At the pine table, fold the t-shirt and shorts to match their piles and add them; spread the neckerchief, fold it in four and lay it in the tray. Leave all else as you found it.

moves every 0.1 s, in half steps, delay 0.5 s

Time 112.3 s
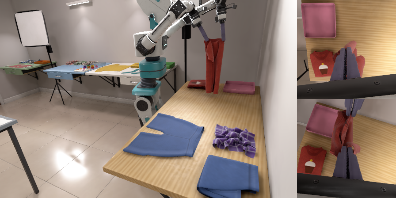C522 R607535606546588485467501406002e544482548 L633536597513599495466500406003e581492658

R493496503
R489496504500498500500 L502496500500498500500
R487496505 L504494501
R487494505 L506494501500498500500
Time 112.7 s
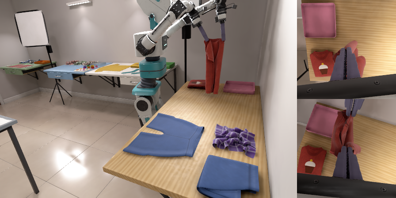C522 R607535606546588485467501406002e544482548 L633536597513599495466500406003e581492658

R487494505500498500500 L506496501500498500500
R487496505 L506494499500498500500
R487496505498498500500 L504494499500498500500
R487496505 L504496501
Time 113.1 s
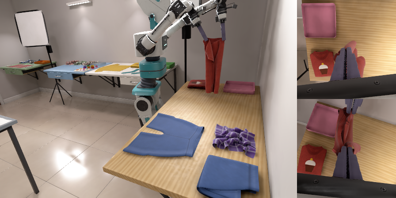C522 R605535607546588485468501405002e543481548 L634536597513599495467500406003e581492657

R488496506 L504496501500498500500
R491496504 L504498501
R494498501500498500500
hold
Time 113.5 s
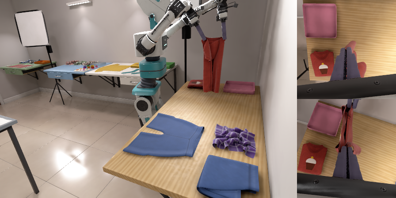C522 R602534608546587485469500405002e542480548 L635534597513599495469500405003e580493654

R500498500 L500498500
hold
hold
hold
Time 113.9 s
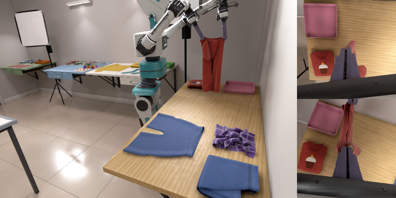C522 R600533609546587485470500405002e542479548 L636534597513599496470500405003e580493653

hold
hold
hold
hold
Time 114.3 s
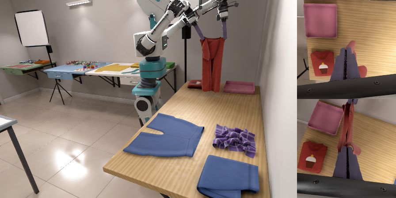C522 R600533609547587485470500405002e542479548 L636534597513599496469500405003e580493653

R499498494498494501500 L502498500498494501500
R497496487493488503500 L501494502493488503500
R496494481489484504500 L501494504489484502500
R497494479487480505500 L501494506487480501500
R497494477485478505500 L499494506485478503500
R498494475485478503500 L499492504485478503500
R498494475485480503500 L499492504485478501500
R496494474485480503500 L499494504485476501500
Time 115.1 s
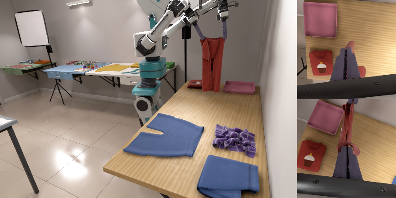C522 R599532607546587485476496403002e541479546 L636533598513599493475496403003e581492656

R498494475485478503500 L499494504485476501500
R498494475485478503500 L497494503484478498500
R498494475485478501500 L495494503484480498500
R497494477485478501500 L497494503484478498500
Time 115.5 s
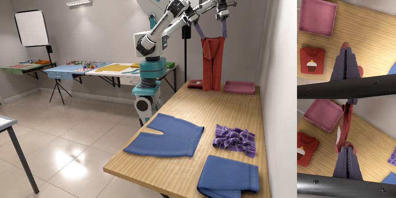C522 R599531601547587483493485401002e540480543 L636532599513598485492486401003e583490666

R500494475484480500500 L497494503484478498500
R500494475484480500500 L495494505486480499500
R501502513506508501500 L502502500500500500500
L499502498
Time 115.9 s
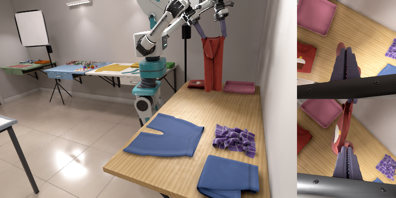C522 R598530596548586481509474404002e538480538 L635531600517595476509474404003e584487677

hold
hold
hold
hold
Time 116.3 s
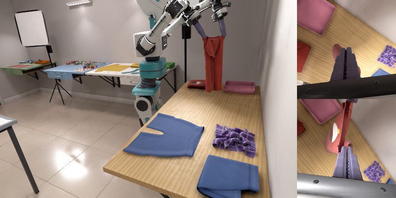C522 R598528591551584479523464409002e537481535 L635530600520594472516469406003e583487680

hold
hold
hold
Re496504499 Le499506498
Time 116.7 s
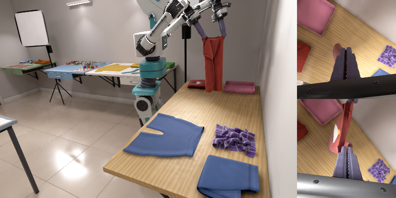C522 R598529594549585480516469406002e538481537 L635530599520594473516469406003e583487680

Re496510501 Le497510495
R500498500e495514503 L500498500e494514490
Re493518504 L500496500e493520488
R500498500e492522506 Le491524484
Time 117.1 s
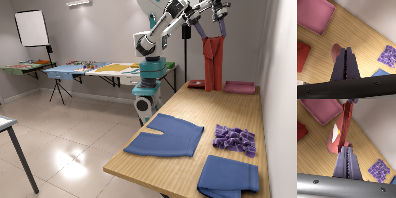C522 R598529594549585481516469406002e538481537 L635530599520594473516469406003e583487680

Re492526506 Le490526481
Re492528508 Le490530479
Re491528510 Le489532475
Re491528510 Le488532473
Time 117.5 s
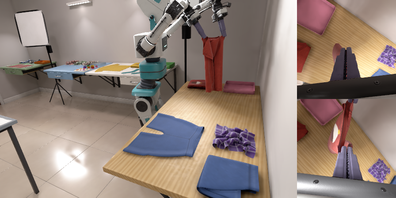C522 R598529594549585481516469406002e537484538 L635530600520594473516469406003e582490678

Re491528510 L500500500e488530473
Re493526511 Le488530471
Re494522509 L500500500e488528471
Re494518507 Le490524473
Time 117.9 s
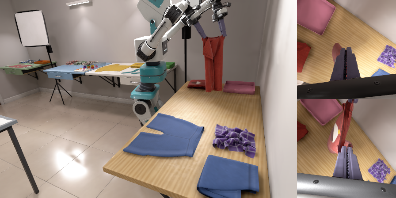C522 R598529593549585481516469406002e535490540 L635530600520594473516469406003e580497673

R500502500e497514505 Le491518477
Re498510501 L500502500
hold
hold
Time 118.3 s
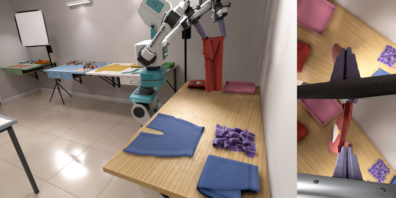C522 R598529594549585481516469406002e534495542 L635530600520594472516469406003e578503666

hold
hold
hold
hold
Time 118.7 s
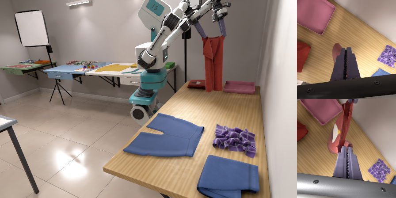C522 R598529593549585481516469406002e533498543 L635530599520594472516469406003e576506663

hold
hold
hold
hold
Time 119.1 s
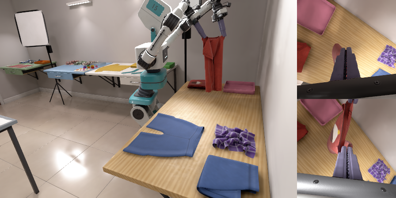C522 R598529593549585481516469406002e534497543 L635530600520594473516469406003e576506663

hold
R499498496497496497500 L500498500496496499500
R500498492495492497500e484494490 L496498501495492497500
R498498489493488496500e476490488 L491498502493490496500
R498498483491486496500e479494485 L492496500491488496500
R500496482489486495500 L492496500489486495500
R500496482489486495500 L490498500489486495500
R499498485489486493500 L490498500489486495500
